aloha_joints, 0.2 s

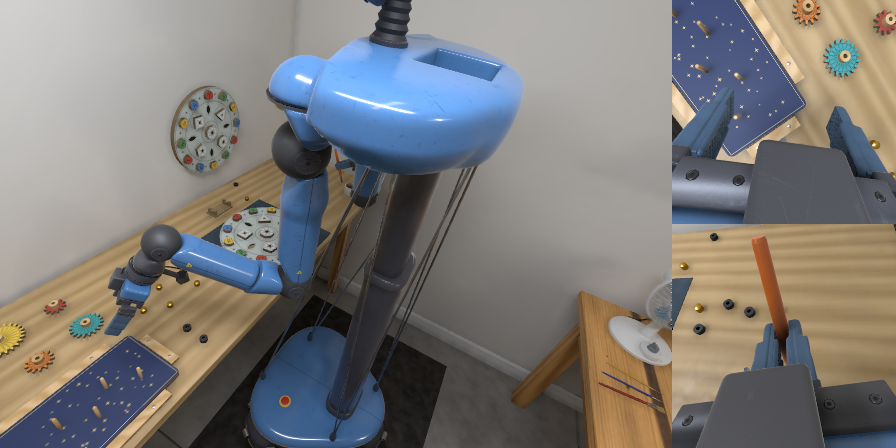R joints 82 4 97 60 -98 -81, 324 -560 143, 84 15 -52, 18 -98 0, 11. L joints 44 -7 133 -1 -94 1, 356 487 187, 36 38 -85, 72 -70 0, 94. Torso joints 774. Base. Camera -219 734 880, 29 -74 -61, -87 -46 15
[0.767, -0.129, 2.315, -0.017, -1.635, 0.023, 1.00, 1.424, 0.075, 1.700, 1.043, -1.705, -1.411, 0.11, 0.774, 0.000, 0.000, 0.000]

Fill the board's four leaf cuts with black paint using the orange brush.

[0.768, -0.128, 2.312, -0.017, -1.634, 0.023, 1.00, 1.508, 0.136, 1.619, 1.038, -1.750, -1.467, 0.00, 0.774, 0.000, 0.000, 0.000]
